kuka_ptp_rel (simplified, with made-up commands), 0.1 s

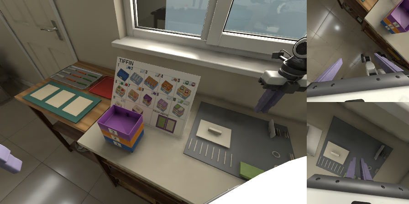R joints 105 100 -103 94 88 -91 26, 317 -596 169, 0 1 -100, -52 -86 -1, 16. L joints -28 130 41 121 -57 77 -129, 362 251 295, 0 0 -100, 0 -100 0, 128. Torso joints 390. Base. Head -24 44. Camera 145 -33 583, 66 -29 -70, -41 -91 0

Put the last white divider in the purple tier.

R: PTP_REL {A1 -0.75, A2 0.36, A3 -1.01, A4 -3.79, A5 0.25, A6 1.96, A7 -1.18}
L: PTP_REL {A1 0.12, A2 0.03, A3 0.10, A4 -0.12, A5 0.18, A6 0.19, A7 -0.07}
SET_torso({t1 -1.4})
